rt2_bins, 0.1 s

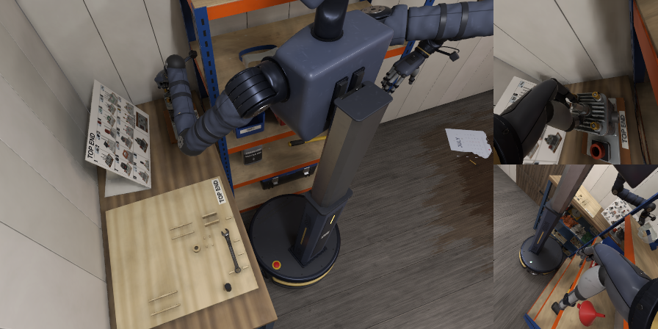R 17 -467 242, 0 0 -100, 13 99 0, 96, tips 15 -12 123, 21 106 124, 4 106 125, -13 107 122, -28 104 102. L 610 254 205, 1 -3 -100, -97 -24 0, 11, tips 15 -28 125, 15 -65 126, 7 -43 74, -10 -41 66, -21 -39 60. Base. Camera -417 558 1135, 47 -30 -83, -58 -81 -4

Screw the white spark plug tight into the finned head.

0 128 128 128 128 128 128 0 128 128 128 128 128 128 128 128 128 128 128 128 128 128 128 128 128 128 128 128 128 225 128 128 128 128 128 128 128 128 128 128 128 128 128 128 128 128 128 128
